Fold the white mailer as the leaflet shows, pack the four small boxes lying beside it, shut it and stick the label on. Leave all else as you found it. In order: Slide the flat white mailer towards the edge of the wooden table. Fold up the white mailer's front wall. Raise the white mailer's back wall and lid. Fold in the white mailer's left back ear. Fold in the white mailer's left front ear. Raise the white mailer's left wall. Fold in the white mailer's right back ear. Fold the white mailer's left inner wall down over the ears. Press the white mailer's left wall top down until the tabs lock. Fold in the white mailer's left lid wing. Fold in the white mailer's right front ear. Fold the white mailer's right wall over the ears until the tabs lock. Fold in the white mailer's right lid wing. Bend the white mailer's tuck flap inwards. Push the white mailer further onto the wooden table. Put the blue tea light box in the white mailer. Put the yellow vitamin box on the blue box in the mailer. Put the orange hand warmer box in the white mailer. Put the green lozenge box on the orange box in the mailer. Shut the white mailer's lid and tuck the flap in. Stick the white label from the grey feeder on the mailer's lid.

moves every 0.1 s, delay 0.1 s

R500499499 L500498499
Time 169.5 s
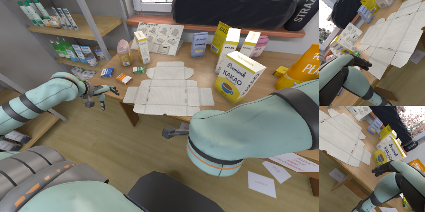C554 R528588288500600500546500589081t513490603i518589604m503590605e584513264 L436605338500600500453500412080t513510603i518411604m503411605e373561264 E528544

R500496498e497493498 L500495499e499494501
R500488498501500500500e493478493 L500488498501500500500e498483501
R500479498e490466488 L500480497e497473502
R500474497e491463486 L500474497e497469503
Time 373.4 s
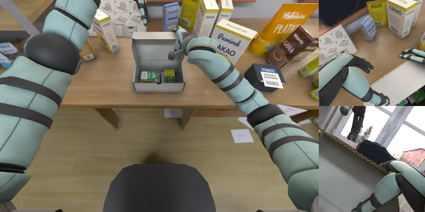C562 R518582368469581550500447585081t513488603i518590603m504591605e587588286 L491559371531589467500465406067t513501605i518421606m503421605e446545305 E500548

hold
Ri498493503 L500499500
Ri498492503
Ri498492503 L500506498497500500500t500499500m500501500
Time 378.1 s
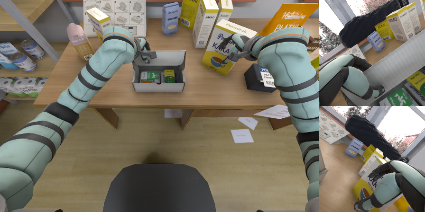C562 R566579347484592536508465593055t513502605i517569606m504571606e615583266 L491586352525594525501526403034t515482604i518434605m504435604e424588288 E500548

R542518477510505494500t500510500i500490500m500489500 L500515487518499503500
R541518477509505494500t500510500i500493500m500494500 L500516488519499503500t499499499
R541518477510506494500t500510500m500496500 L500517489519498503500t499499499m500502500e489514482
R541518478510506494500t500503499i500495499m500497499 L500517491518498503500e489511484
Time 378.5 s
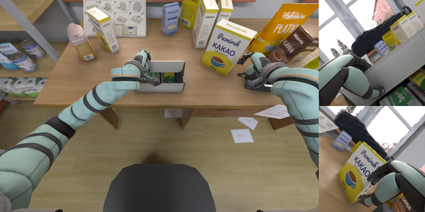C562 R585587337495586550511451586032t513514605i517559606m504559606e622590242 L491592348520584551501552414035t514483604i518434605m504436604e419596279 E500548

R541519478510505494500t501515497i500488497m500493498 L500517492517499502500
R542519478510505495500t500503500i501500500m500500499 L499515493514500501500
R542519477510505495500t501511498i500496499m500498499 L499512495508500500500t499500500i500499500m500501500
R541518478510506494500t499497501i500507501m500503501 L499506498497500500500t500501500i500498500m500499500
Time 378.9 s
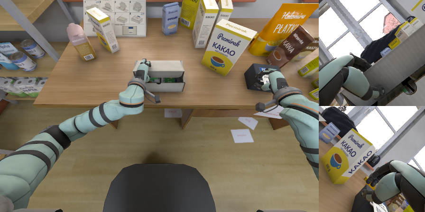C562 R605595328506577563512437577018t513524604i518553605m504555604e622594217 L491598345517571568500569428036t514484604i518434605m504435604e415601273 E500548

R540518479510506494500 L499500500486500500500t500501500
R534515481508504495500t499495501 L499497501482500500500e509495511
R527512485506503496500 L500497501481500500500i500499500
R515506492504502498500 L500497501481500500500t499503500i500494500m499497501
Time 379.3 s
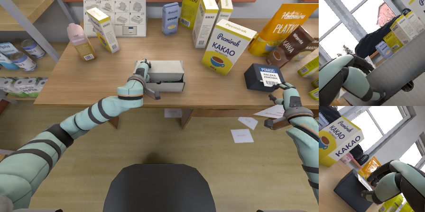C562 R622602319516568572512426567023t513522604i517558605m504557605e614598200 L491599344517583554500554416044t514489604i518433605m504432604e417601274 E500548

L499497502481500500500t499505500i499493500m499496501
R499499500 L499498503481500500500t499505500i500495500e514493513
L499499502481500500500m500498501
L499499501481500500500t499504499i500497500m500495501
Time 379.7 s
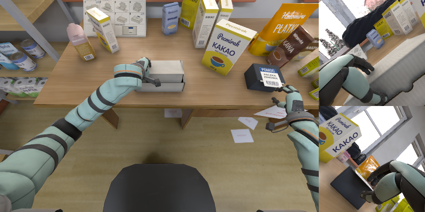C562 R624604318518566573512425565024t513521604i517558605m504557605e612599198 L491599344517594528500529404058t513497604i518426605m503426604e423599279 E500548

L500498501483500501500
L500498500484499503500t500503500m500495501
L499499499485499504500i500497500m500496501
L500500498486500505500t501502501i500496500m500496501
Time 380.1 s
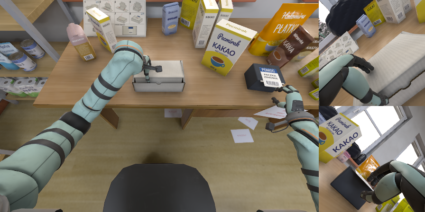C562 R624604318518566573512425565024t513521604i517558605m504557605e612599198 L491598344514599503501503400064t512500604i518424605m503421605e431596284 E500548

L500502497488501506500i500497500
R499498499 L500506497490501507500t500501500m500498500
L501507498492501508500
L500504499495501506500m500502500
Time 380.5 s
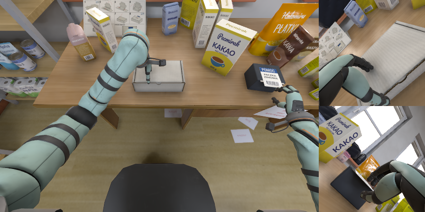C562 R624604318518566573512425565024t513521604i517558605m504557605e611599197 L491601342504599486500486401070t513501604i518421605m504416606e437593287 E500548

Lm500503500
Lm500504500
Lm500505500
Lm499506501
Lm499506501
R499497499
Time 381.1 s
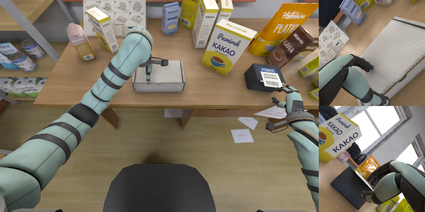C562 R624604318518566573512425565024t513521604i517558605m504557605e612599197 L491601342500599483500483401069t513501604i518421605m504417605e439591288 E500548

R499497500 Lm500505501
R499497500
hold
hold
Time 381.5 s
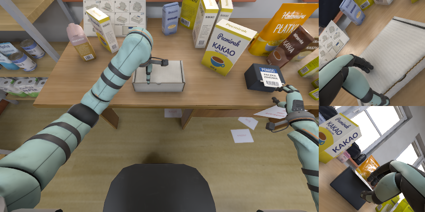C562 R624603318518566573512425565024t513521604i517558605m504557605e612599198 L491601342500599483500483401068t513501604i518421605m503420605e439591288 E500548

hold
R500499505t500502500i500499500 L499497498e498497502
R501499512t501507499i500497500m500498500 L499492498
R502498514t500502500i500499500m500499500 L499483500m500499500
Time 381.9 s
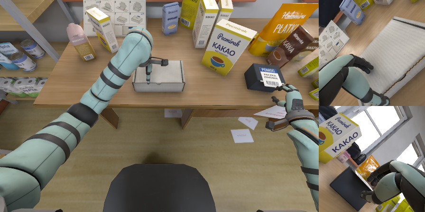C562 R625603320518566573512425565023t513522604i517558605m504557605e612600199 L491600342500599483500483401067t513501604i518421605m503423606e439591289 E500548

R502499513t500506498i500497499m500498499 L497477503501502499500t500496500i500502500m500503499
R501499511t500498500i500499500m500499500 L489482510504508498500t500490500i500508500m500508499
R500498510 L481490518506513497500t500487500i500511500m500511500
R500498510m500500501 L477495522507515496500t500494500i500511500m500505500
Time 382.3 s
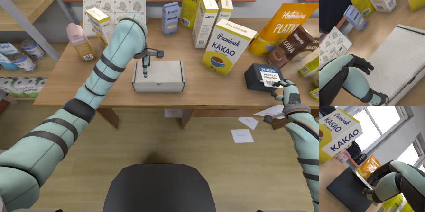C562 R625604326518566573512425565017t513526603i517555605m504555605e613600205 L488593346501599487491487401056t513496604i518425606m503428605e437587291 E500548

R501498509t500500501i500499500m500498500 L477497524508516496500t500495500i500504500m500505500
R501499504500501500500t500503501i500496500m500495500 L479496524508516496500t500499500m500501500
R500498501i500496500m500495500 L482495522508515497500t500495500i500502500m500502500
Rt500505500i500496500m500495500 L489496513505509498500t500499500m500501500
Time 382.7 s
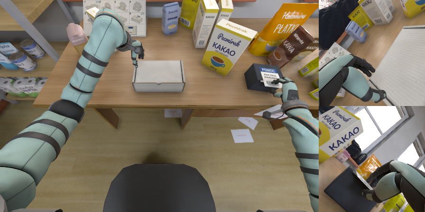C562 R626604329518566573512425565015t513525605i517553605m504553605e614601208 L479592357505600497467499406044t513490604i518432606m503433605e428587290 E500548

Rt500506500i500495500m500495500 L496498503502503499500t500498500
Rt500506500i500495500m500495500 Lt500493499i500505499m500503499
Rt500505500i500495500m500495500 Lt500499500i500501500m500501500
Rt500506500i500495500m500499500
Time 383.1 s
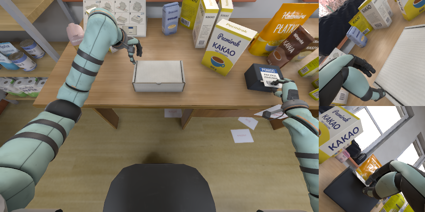C562 R626604329518566573512425565005t513530605i517548605m504548606e614601209 L478592360506600500462502407037t513485604i518436605m503435605e426586289 E500548

Rt500502499i500495500 Li500498500
Rt500506498i500498499m500497499 Li500499500m500499500
Rt500509496i500496497m500496498
Ri500496498
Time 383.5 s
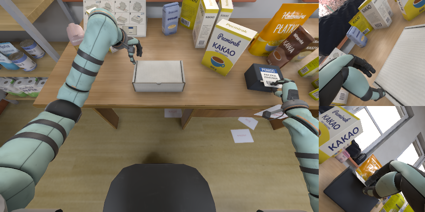C562 R626604329518566573512425564004t513530605i517546606m504547606e614601209 L478592360506600500462502407039t513487604i518435605m503435605e426586289 E500548

hold
R499495498
R499487496t501509497i500495497m500495498
R498475494i499493497 L499498499
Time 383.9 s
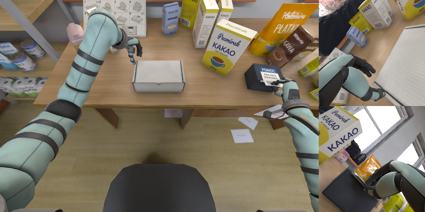C562 R626602329518566573512425565000t513534604i518546606m503547605e614601209 L478592360505600500462502407040t513487604i518434605m503434605e426586289 E500548

R498463492t501507498i499492497m500495498
R497457493t501508497
R494457496t501509497i500493497
R488457501501499500500t501510496i500492496e517480510
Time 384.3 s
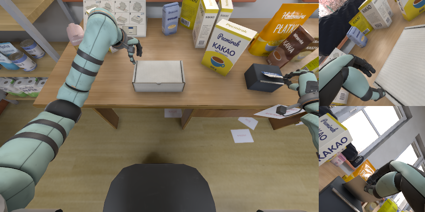C562 R625587327518566573512425565000t513535603i517544605m503545605e620594208 L478591360506600500462502407040t513487604i518434605m503434605e426586290 E500548

R480457506502498500500e515484518
R473458510503498499500e511490527
R469459512503498499500
R467461513503498500500 L499498499
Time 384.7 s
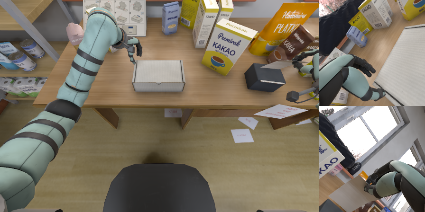C562 R616568330517564575510423563000t513536603i518544604m503545605e627587215 L478591360505600500462502407040t513487604i518434605m503434605e426586289 E500548

R465463514502497500500
R462466514502497500500
R460471514503498500500
R457475514503498500500
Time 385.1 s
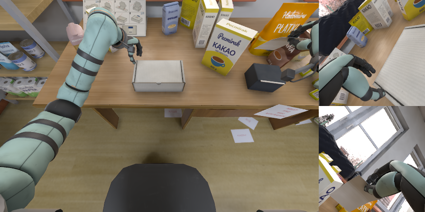C562 R600553337514561578508421561000t513536603i518544604m503545605e629582233 L478591359505600500462502407040t513487604i518434605m503434605e426586289 E500548

R454479514503497500500
R453484513502497500500
R451490511502497500500
R450496509503497499500e471508540
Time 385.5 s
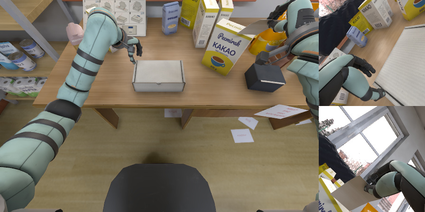C562 R580546343512558580506419558000t513536603i518544604m503545605e623582254 L478591359505600500462502407040t513487604i518434605m503434605e426586289 E500548

R449501508503497499500e468510535
R450506506502497500500e465513529
R451511504502497500500e465514522
R452515503503498500500m501496498e467515516
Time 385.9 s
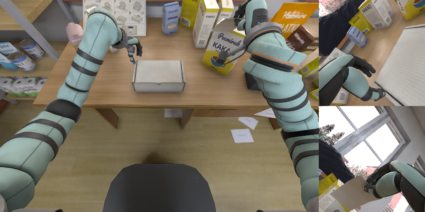C562 R558548347509555583504417555000t513536603i518544604m503545605e608587270 L478591359505600500462502407040t513487604i518434605m503434605e426586289 E500548

R453519501503498500500e469515511
R454522500502497500500e471514507
R455524499502497500500e473513504
R457526498502497500500e475513502
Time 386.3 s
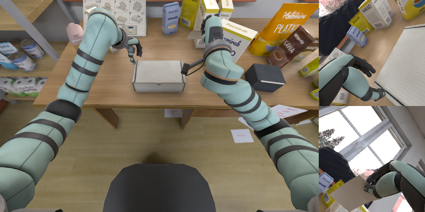C562 R537557348507552585502415552000t513536603i518544604m504545605e594594276 L478592359505600500462502407040t513487604i518434605m503434605e426586289 E500548

R458528497502497500500e476513500
R460530496502497500500e477512499
R460530495502497500500e478510498
R464528495502498500500e479508497
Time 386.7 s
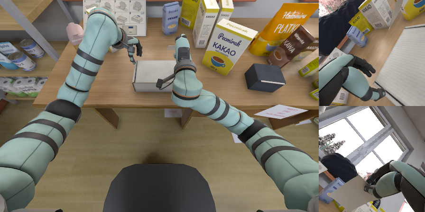C562 R518571347504549587500413549000t513536603i518544604m504545605e582600276 L478592359506600500462502407040t513487604i518434605m503434605e427586289 E500548

R471524496502498500500e482506497
R481517496e489504499
R492507498e495502500
hold
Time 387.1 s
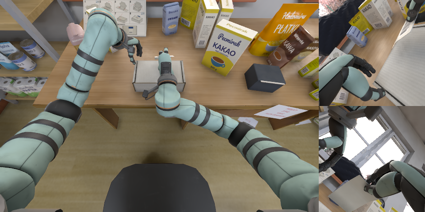C562 R506580346502547588499412547000t513536603i518544604m504545605e575603275 L478592359506600500462502407040t513487604i518434605m503434605e427586289 E500548

hold
hold
hold
hold
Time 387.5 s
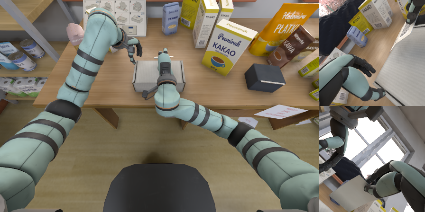C562 R506580346502547588499412547000t513536603i518544604m504545605e574603275 L478592359506600500462502407040t513487604i518434605m503434605e427586289 E500548

R501499499
hold
R501498499
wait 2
R499510501500502500500
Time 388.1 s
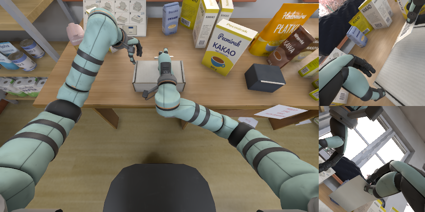C562 R507580346502547588499412547000t513536603i518544604m504545605e574603275 L478592359506600500462502407040t513487604i518434605m503434605e427586289 E500548

R498520501500503500500 L503499499
R498519497 L514501499
R500516492500501500500t501509497m500495497 L528503499500499500500
R501514489e503505493 L541506498
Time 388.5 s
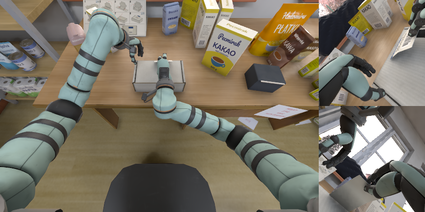C562 R506587346505547588500412547000t513536603i518544604m504545605e573606272 L480592359506600500462502407040t513487604i518434605m503434605e428586290 E500548

R501513490e503504495 L548507498500499500500
R501513493e503504494 L546507499
R500513494e502503494 L539509499501499500500
R500513495 L523511498
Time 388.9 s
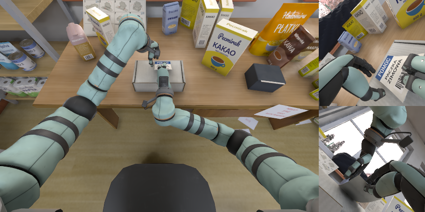C562 R506594343505547588500412547000t513535604i518544604m504544605e574608269 L499596359505600499464501407040t513487604i518434605m503434605e441585292 E500548

R500512495 L508512498
R499506497 L500512498500500499500
L499512498
L499507499
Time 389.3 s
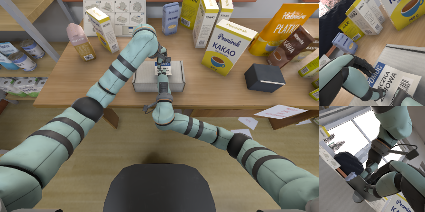C562 R506600341505547588500412547000t513535604i518544604m504544605e574609267 L506602359506600500464502407040t513487604i518434605m503434605e445587291 E500548

R500498498 Lm500500501
hold
L499505499
Rt501508498i499494498m500497499 Lm500500502
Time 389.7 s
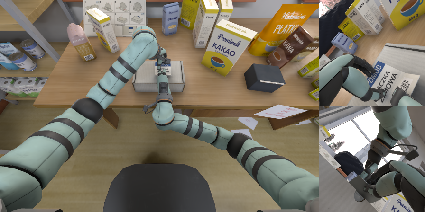C562 R506600342505547588500412547000t513535604i518544604m504544604e574610267 L506603360506600501464503407040t513487604i518435605m503434604e444588291 E500548

R500496499t500503499i499498499m500499499 L499506499
R500495500t500499500i500501500m500501500 L499507499
R500495500t500498500i500501500m500501500
R500495500t500498500i501502500m500502500 Lm500499502
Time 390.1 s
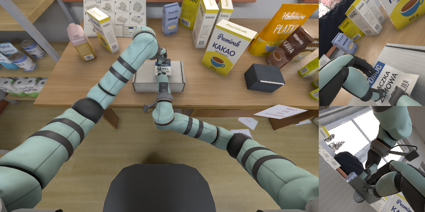C562 R506600342505547588500412547000t513534604i518544604m504545605e574609268 L506603360506600501464503407040t513488604i518435605m503435604e444588291 E500548

R500495501t500499499i501503500m500503500 Lt500499501
R500496501t500495499i500507500m500507500 Lm500499503
R500496501t499489499i500513501m500512501
R500496501t499485499i499513501m500512501
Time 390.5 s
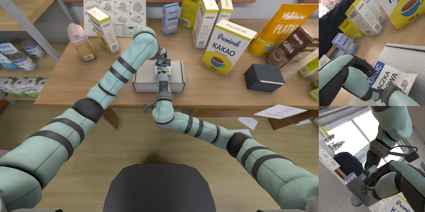C562 R506598343505547588500412547006t513529605i519547604m504548605e574609268 L506602360506600501464503407040t513487605i518435605m503435605e444588292 E500548

R500496501t499486499 L499508499t500499500
R500496501t499490499m500505500
R500496501t499494499 Lm501499502
Rt499498500
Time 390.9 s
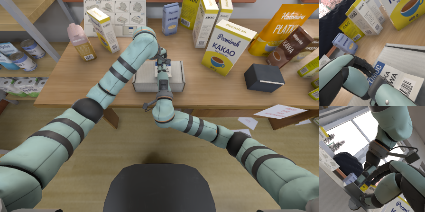C562 R506597343505547588500412547033t513514604i518560605m504560605e574609269 L506602360506600502464504407040t513487605i518435605m503435605e445588292 E500548

R500497496t499500500 Lt500499499m501498502
R500497491t499502501
R500497488t499504500
R500496486t499505500
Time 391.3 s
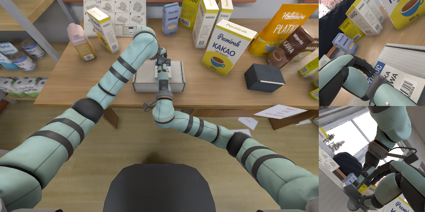C562 R506597342505547588500412547037t513511604i518560605m504561605e574609268 L506602360506600502464504407040t513488604i518435605m504436605e445588291 E500548

R500496485t499506500
R500499490e502501498 Lt499497500m499495503
R500500496
hold
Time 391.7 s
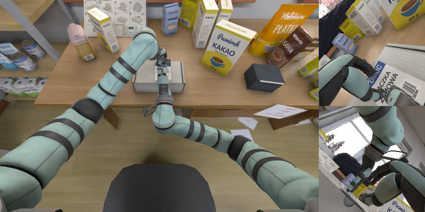C562 R506596337505547588500412547031t512517604i518560605m504561605e575611266 L506603360506600502464504407040t513487604i518434605m504435605e444588292 E500548

R500499500
Lm500495503
R502499500
R514499500 Lm500494503
R526499500499499501500t500502500i500497500m500497500 Lt500498500
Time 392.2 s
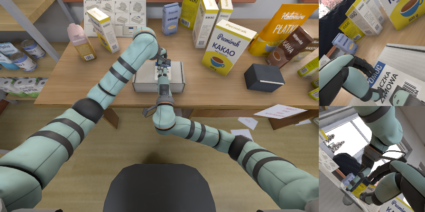C562 R507596337505547588500412547030t513518604i518560605m504561605e575611266 L506603360506600502464504407039t512487604i518434605m504436605e444588292 E500548

R528499503497496503500t500504500i500495500m500495500 Lm499493504
R524499507494492505500t500504500i500496500e534488500
R519500510491490507500i500499500m500499500e533484503
R514501511490489508500t501507498i500496499m500498499e529483504 Lt500500501
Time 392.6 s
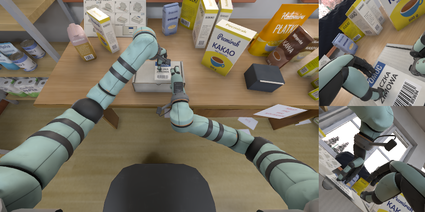C562 R518596338494553585501415553023t513521604i518556605m504557605e588608264 L506602360506600502464504407038t512486604i518434605m503436605e444588292 E500548

R511502510490490508500t500501500i500499500m500499500 Lt500501500m500492503
R509504509492491506500t500505499i500496499m500497499 Lt500503500i500498500m500489503
R505508506496495503500t500508498i500494498m500496499 L498508498t500510500i500492500m500482502
R501511503t500499500i500501500m499500500 L498508497498500500500t500518500i500487500m500474501
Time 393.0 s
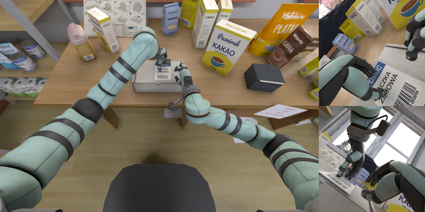C562 R522598342477562575501423564016t513525604i518553605m504555605e600601265 L506602360506600502464504407039t512487604i518434605m503436605e444588292 E500548

R499507501t500496501m500502501 L499508497t501522499i500483500m500467499
R499502501 L500508498t501526495i500486499m500460495
L500508498499501500500t501517496i500488498m501460492
L500507498t500508497m501471490
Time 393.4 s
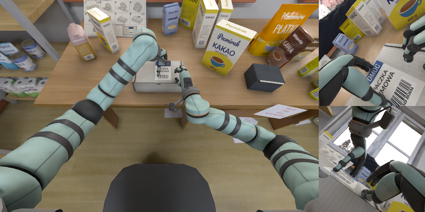C562 R522601342477562575501423564019t513524604i518555605m504556605e600601264 L506603359506600502464504407080t513511603i518416605m503404604e444589291 E500548

L499504496i500494499m500504501
R500499499500500500500 L499503495i501495498m500517505
Rt499498501 L499503495t500503499i501495498m500519506
L500503495501501499500m500511503
